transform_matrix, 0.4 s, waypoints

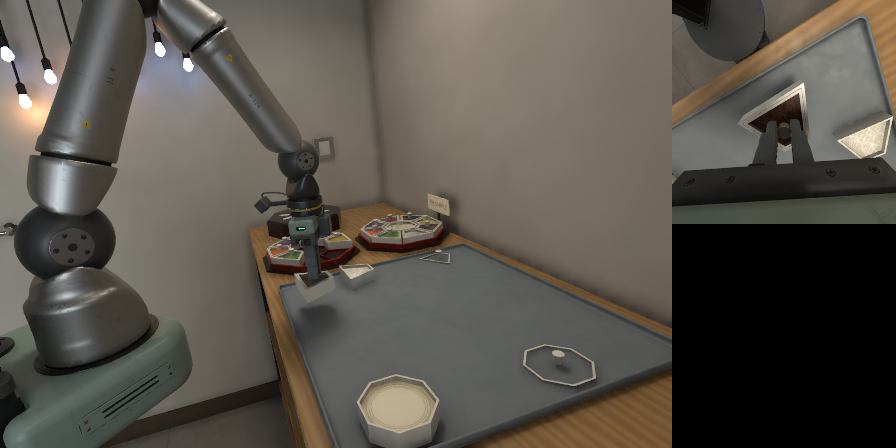R 384 -155 917, 0 1 -100, 91 42 0, 14. Camera -183 -610 1208, 80 54 -26, 53 -84 -12
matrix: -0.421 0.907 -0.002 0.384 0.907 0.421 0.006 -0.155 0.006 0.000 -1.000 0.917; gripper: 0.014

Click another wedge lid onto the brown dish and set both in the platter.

matrix: -0.783 0.622 -0.005 0.442 0.622 0.783 0.003 -0.127 0.006 -0.001 -1.000 0.934; gripper: 0.000
